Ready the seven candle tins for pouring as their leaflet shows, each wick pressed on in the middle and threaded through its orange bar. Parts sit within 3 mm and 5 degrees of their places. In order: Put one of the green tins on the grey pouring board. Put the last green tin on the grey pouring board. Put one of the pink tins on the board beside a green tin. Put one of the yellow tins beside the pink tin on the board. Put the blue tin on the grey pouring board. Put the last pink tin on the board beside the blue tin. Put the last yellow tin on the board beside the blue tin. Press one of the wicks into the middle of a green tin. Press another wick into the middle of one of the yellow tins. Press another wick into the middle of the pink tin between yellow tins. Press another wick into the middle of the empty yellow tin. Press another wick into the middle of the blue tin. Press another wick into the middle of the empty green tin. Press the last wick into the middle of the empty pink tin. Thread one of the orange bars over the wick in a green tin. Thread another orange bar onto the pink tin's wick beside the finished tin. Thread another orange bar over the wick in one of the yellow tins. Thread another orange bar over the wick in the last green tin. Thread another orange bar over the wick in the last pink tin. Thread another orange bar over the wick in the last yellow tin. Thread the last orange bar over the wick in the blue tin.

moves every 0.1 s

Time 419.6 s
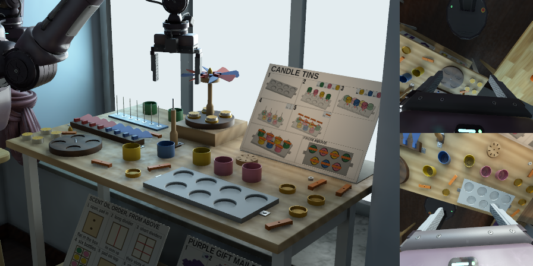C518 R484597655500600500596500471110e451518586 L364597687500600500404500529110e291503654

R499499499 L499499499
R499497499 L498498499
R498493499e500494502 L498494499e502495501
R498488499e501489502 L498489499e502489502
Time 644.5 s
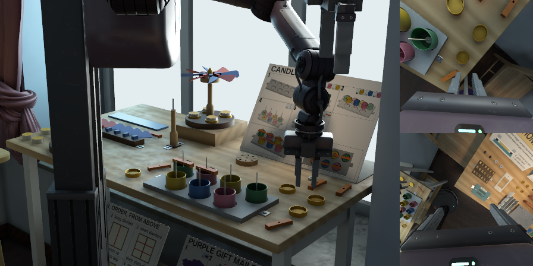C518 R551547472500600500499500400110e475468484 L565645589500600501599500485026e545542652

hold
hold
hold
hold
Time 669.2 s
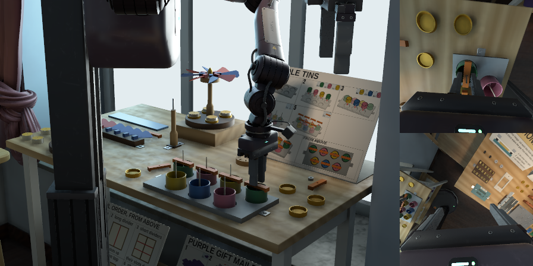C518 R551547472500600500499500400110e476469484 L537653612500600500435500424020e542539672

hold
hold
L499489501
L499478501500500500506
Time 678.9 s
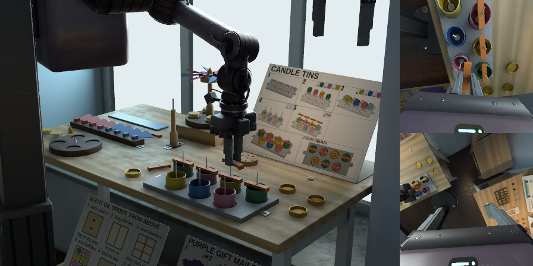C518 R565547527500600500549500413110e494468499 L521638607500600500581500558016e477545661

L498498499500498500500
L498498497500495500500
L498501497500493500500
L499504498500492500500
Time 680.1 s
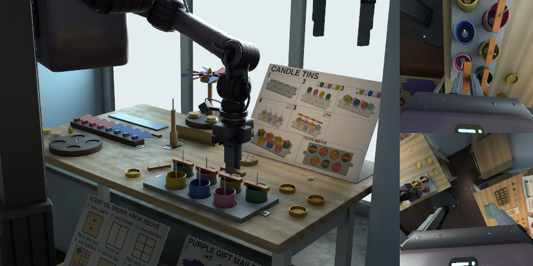C518 R565547527500600500549500413110e494468499 L521643605500600500565500576016e476549659

L492499500
L486500500
L486501500
L490503500
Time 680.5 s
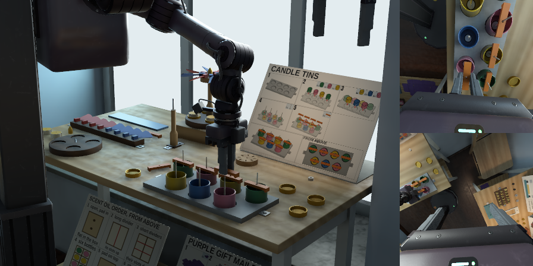C518 R565547527500600500549500413110e494468499 L517643605500600500565500576016e475550661

L494504500
L498504501
L499504501
L499504500
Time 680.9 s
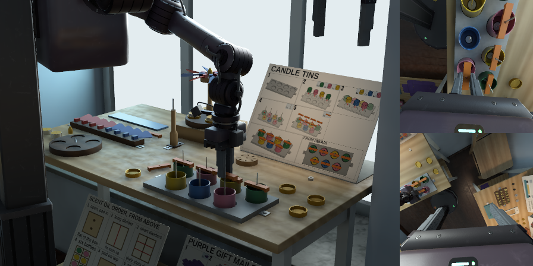C518 R565547527500600500549500413110e494468499 L516646605500600500565500576016e475551661

L498505500
L498505501
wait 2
L499499500
hold
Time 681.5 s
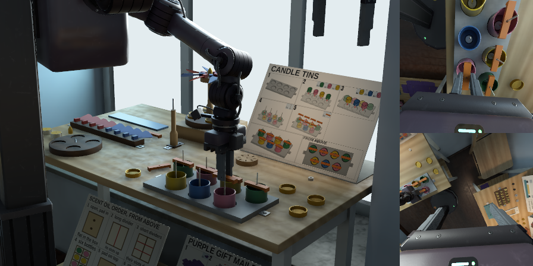C518 R565547527500600500549500413110e494468499 L516647605500600500565500576016e475552661

L498500500
L498505500
L499511500
L499514500
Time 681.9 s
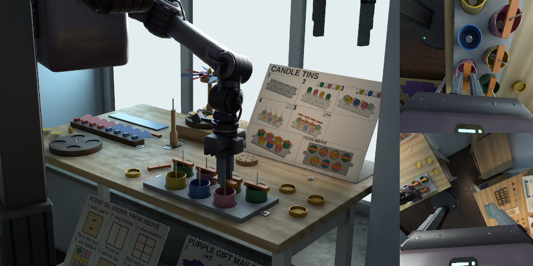C518 R565547527500600500549500413110e494468499 L516651605500600500565500576016e474554660

L498515501
L499512501
L499507500500499500510
L498503500500499500506
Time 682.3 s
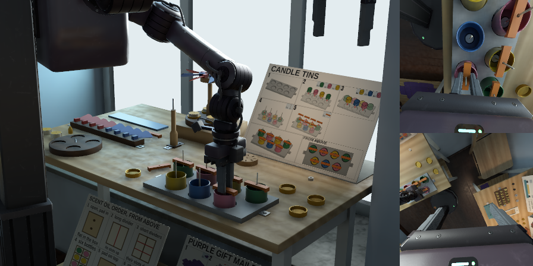C518 R565547527500600500549500413110e494468499 L516655605500600500565500576016e474556658

hold
hold
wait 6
L498499501
hold
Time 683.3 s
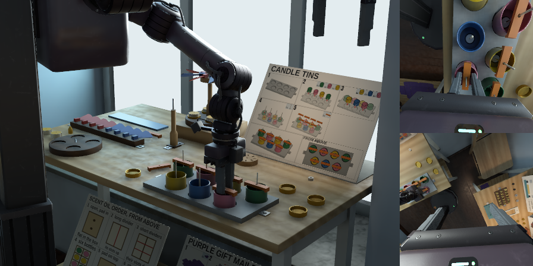C518 R565547527500600500549500413110e494468499 L516656605500600500565500576022e474556658

hold
hold
L499492500
L499486500501500500478
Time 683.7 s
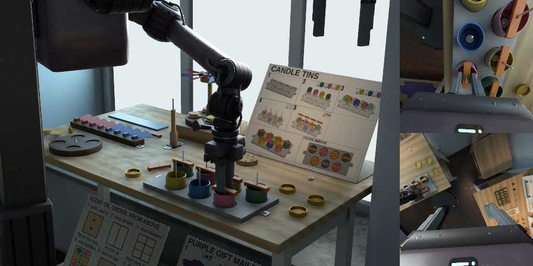C518 R565547527500600500549500413110e494468499 L516653605500600500565500576022e474556658

L499490501
hold
hold
hold
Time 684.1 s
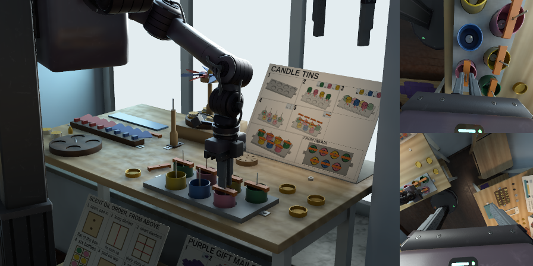C518 R565547527500600500549500413110e494468499 L516652605500600501564500576004e474555659

hold
hold
hold
L498498500
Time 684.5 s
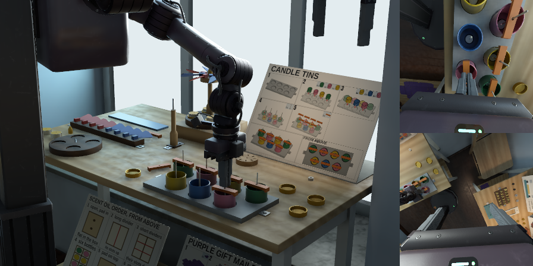C518 R565547527500600500549500413110e494468499 L516652605500600501565500576002e474555659

L498497500
L499500501
L499504501
L498504500
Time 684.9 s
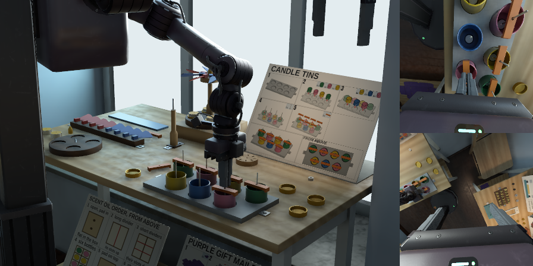C518 R565547527500600500549500413110e494468499 L516652605500600501565500576002e474555658

L498503500500500499518
hold
hold
hold
